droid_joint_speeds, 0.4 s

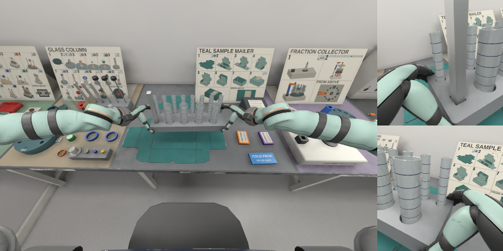R joints 57 76 -63 124 58 -35 98, 470 -131 989, -1 65 -76, 100 7 5, 81, tips 11 -10 102, 17 99 97, 3 97 102. L joints 67 79 -76 125 49 -30 108, 469 137 990, 0 -64 -77, -100 7 -6, 81, tips 11 16 101, 16 -93 100, 2 -91 105. Torso joints 269. Base. Head 0 46. Camera 126 0 1390, 62 0 -79, 0 -100 0

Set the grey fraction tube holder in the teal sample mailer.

[-0.35, -0.27, 0.02, -0.21, -0.44, 0.11, -0.02, 0.01, 0.003, -0.002, 0.000, 0.000, 0.000, 0.000, 0.000, 0.000, 0.000, -0.46, -0.23, 0.12, -0.22, -0.48, 0.11, 0.03, 0.00, 0.000, 0.000, 0.000, 0.000, 0.000, 0.000, 0.000, 0.000, 0.000, 0.000, 0.000, 0.000, 0.000, 0.00, 0.00]
